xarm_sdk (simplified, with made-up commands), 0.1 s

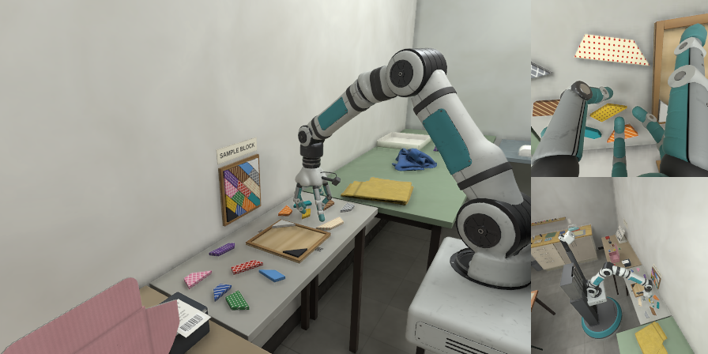R 594 -203 48, 0 1 -100, 88 48 0, 43, tips 0 -29 147, 110 -36 132, 17 24 147, -17 24 147, -110 -36 132. Base. Camera 48 778 542, 57 -76 -32, -81 -59 -4
arm.set_servo_cartesian([594.1, -203.4, 47.9, 179.8, -0.2, 118.4])
arm.set_gripper_position(231)
arm.move_thumb(0.0, -29.5, 146.5)
arm.move_index(110.3, -35.9, 131.6)
arm.move_middle(17.4, 23.7, 146.7)
arm.move_ring(-17.5, 23.9, 146.7)
arm.move_little(-110.3, -35.9, 131.5)
base.move(0.0, 0.0, 0.0)

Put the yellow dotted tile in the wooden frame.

arm.set_servo_cartesian([615.2, -218.4, 44.8, 179.9, -0.3, 119.4])
arm.set_gripper_position(234)
arm.move_thumb(0.0, -29.9, 146.3)
arm.move_index(113.7, -36.9, 128.0)
arm.move_middle(17.7, 24.0, 146.8)
arm.move_ring(-17.7, 24.1, 146.8)
arm.move_little(-113.7, -36.9, 128.0)
base.move(-0.2, 0.2, 0.0)
